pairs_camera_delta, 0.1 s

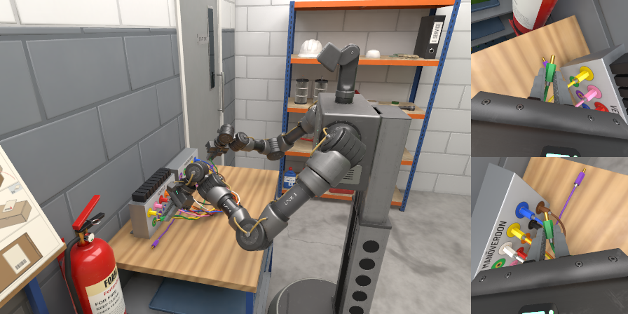R -137 4 1580, -45 57 69, 85 4 52, 15. L -257 219 1088, -57 80 16, -57 -53 62, 15. Base. Camera 771, 0 -92 -40

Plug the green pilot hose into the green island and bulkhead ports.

R: position x=-9 y=+10 z=-27 rotation rx=+1.4 ry=-7.2 rz=-6.8 grip=-15 | L: position x=+0 y=-6 z=+13 rotation rx=-2.4 ry=+9.5 rz=+1.6 grip=-15 | base forward=+0 left=+0 turn_left=+0.0
